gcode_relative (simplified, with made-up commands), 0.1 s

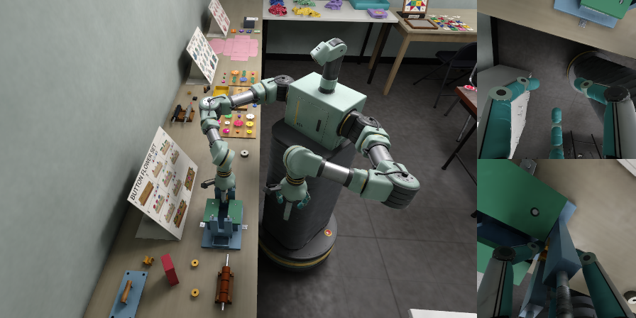R 521 -75 74, 0 1 -100, -71 -70 0, 12, tips 0 -29 145, 5 5 146, -5 5 145. L 458 213 235, 0 0 -100, 0 -100 0, 63, tips 0 40 146, 34 -20 147, -34 -20 147. Base. Camera 981 541 1056, -47 -54 -70, -76 66 0

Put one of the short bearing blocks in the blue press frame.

T1 G91 G1 X0.0 Y0.0 Z0.0 A0.0 B0.0 C0.0 S28.4
T2 G91 G1 X0.0 Y0.0 Z0.0 A0.0 B0.0 C0.0 S63.6
